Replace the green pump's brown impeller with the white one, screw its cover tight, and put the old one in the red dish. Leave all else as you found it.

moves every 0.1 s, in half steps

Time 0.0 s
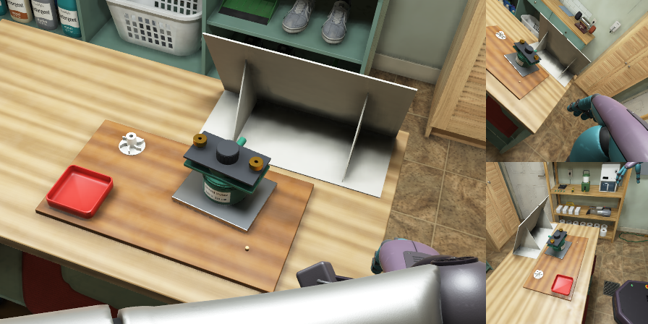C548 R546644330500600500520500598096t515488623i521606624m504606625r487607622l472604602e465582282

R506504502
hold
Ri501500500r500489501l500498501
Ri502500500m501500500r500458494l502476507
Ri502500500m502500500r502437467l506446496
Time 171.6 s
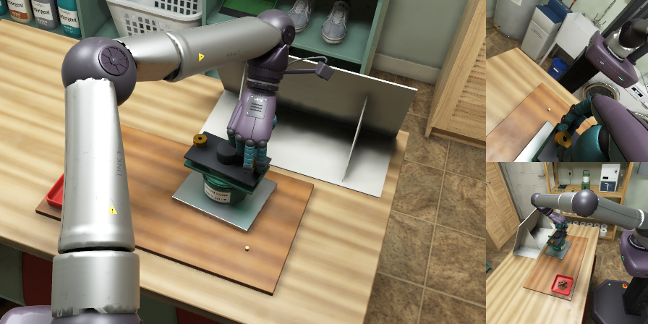C548 R519703439500600499473500404017t511529624i524560625m507563625r490543556l478542551e459631409

Rt511523492i497489496m499488495
hold
hold
R499498498500500500500
Rt511524492i497488496
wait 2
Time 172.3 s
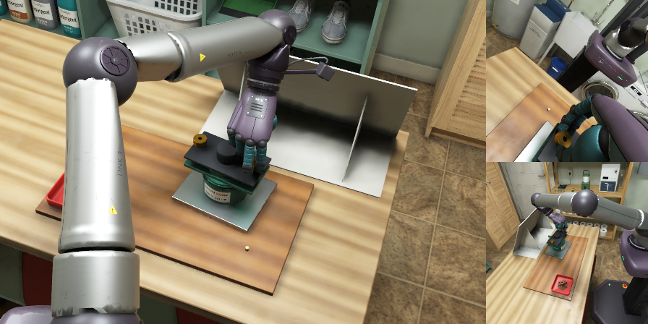C548 R519703439500600499473500404017t513529624i524560625m506563625r490543556l478542551e459631409

R496500499500502500500t508517495i498492497m500492497
R496500499502504501500t502505499i499498499m500498499
R494500498502502501500t499499500i500501500m500501500
R496498499502494501500t500497500i500503500m500503500
R496482499502462501500t500495500i500506500m500505500
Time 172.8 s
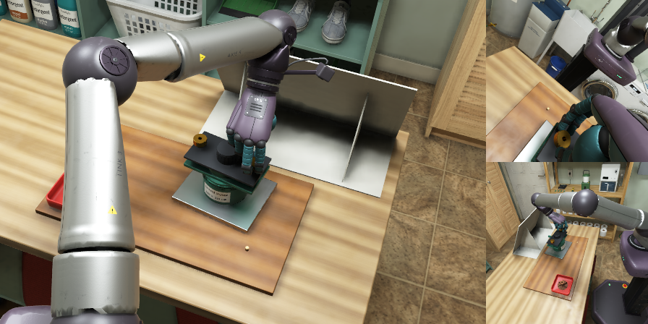C548 R518703439500600500472500404022t513527624i525563625m506564625r490543556l478542551e459631409

R499460496500428500500t501494500i499509500m500506500r500498503l500500503
R495434488500404500500t502497500r500498506l500499503
R488414474500394500500t502496500i500506500m500505500l501498506
R478398450500384500500t501492500i500509500m500509500r500500502l501499503
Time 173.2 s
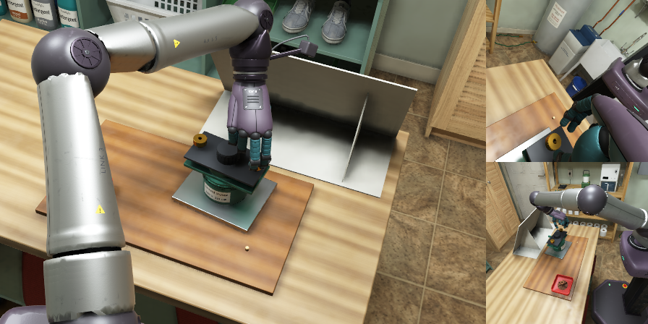C548 R517695438500600501514501401035t514522624i524572625m506571625r490540561l478540555e450623403

R468394429498378499500m500508500r500500502l500500503
R463412417499378498500r500500502l500500502
R464442420499390498500
R474472443498422499500r500500502
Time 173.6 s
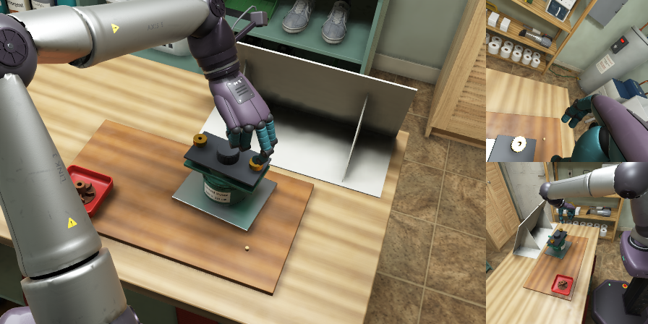C548 R512680427500600501571501430050t515515624i524579625m506579625r490541564l478540558e436603379

R488490468498456499500r500500502l501500501
hold
R501500496r500500501l500499501
Rl500499501
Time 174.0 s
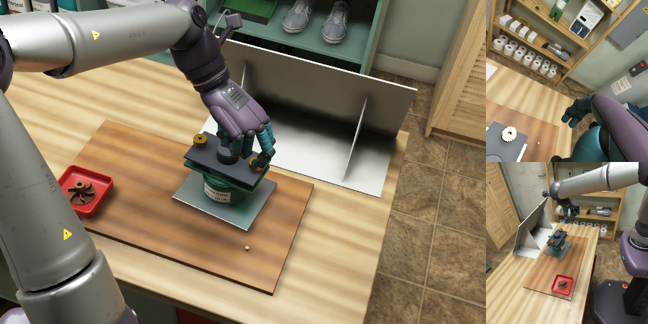C548 R510679423500600501583501444050t515514624i524579625m506579625r490540565l479540559e435597370

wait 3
R503500497
R504500495
hold
hold
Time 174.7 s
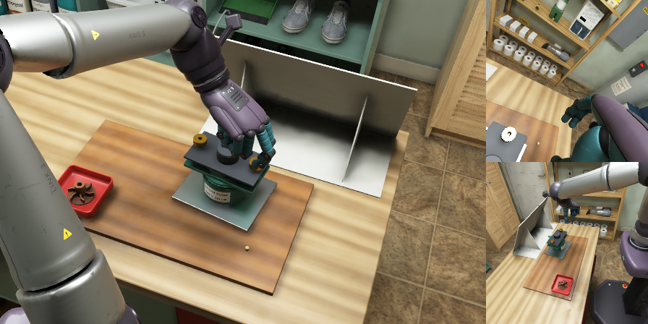C548 R510679423500600500583500444050t515514624i524579625m506579625r490540566l478539560e435597370

hold
hold
hold
hold
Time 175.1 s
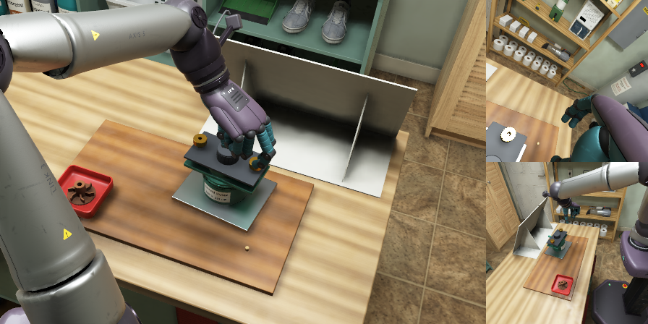C548 R510679423500600500583500444050t515514624i524579625m506579625r490540566l478539560e435597370

hold
hold
hold
hold
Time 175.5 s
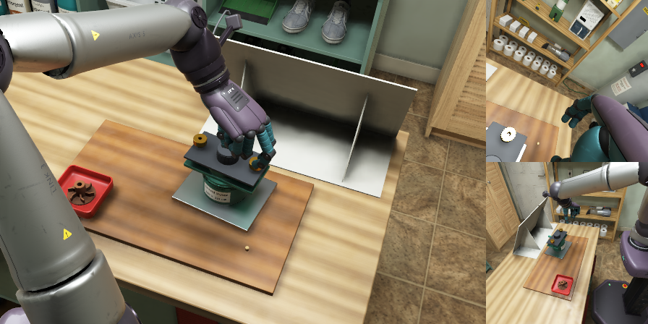C548 R510679423500600500583500444050t515514624i524579625m506579625r490540566l478539560e435597370

done
